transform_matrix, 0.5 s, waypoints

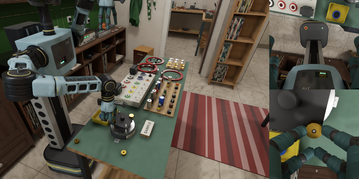R 482 -267 103, 0 -1 -100, 0 -100 1, 18, tips 18 -17 131, 19 17 131, -19 7 127, -19 -6 127. L 412 0 510, 0 0 -100, 0 -100 0, 112, tips 19 66 131, 19 -66 131, -19 -66 131, -19 66 131. Base. Camera 702 -811 680, -14 82 -56, 98 19 3
right matrix: 1.000 0.003 0.000 0.482 0.003 -1.000 -0.005 -0.267 0.000 0.005 -1.000 0.103; gripper: 0.018; thumb: 0.018 -0.017 0.131; index: 0.019 0.017 0.131; middle: -0.019 0.007 0.127; ring: -0.019 -0.006 0.127
left matrix: 1.000 0.000 0.000 0.412 0.000 -1.000 0.002 0.000 0.000 -0.002 -1.000 0.510; gripper: 0.112; thumb: 0.019 0.066 0.131; index: 0.019 -0.066 0.131; middle: -0.019 -0.066 0.131; ring: -0.019 0.066 0.131
base: 0.000 0.000 0.000

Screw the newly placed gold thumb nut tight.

right matrix: 0.295 -0.956 -0.003 0.495 -0.956 -0.295 -0.002 -0.249 0.001 0.003 -1.000 0.103; gripper: 0.004; thumb: 0.018 -0.016 0.131; index: 0.019 0.016 0.131; ring: -0.019 -0.007 0.127
left matrix: 1.000 0.000 0.001 0.412 0.000 -1.000 0.003 0.000 0.001 -0.003 -1.000 0.510
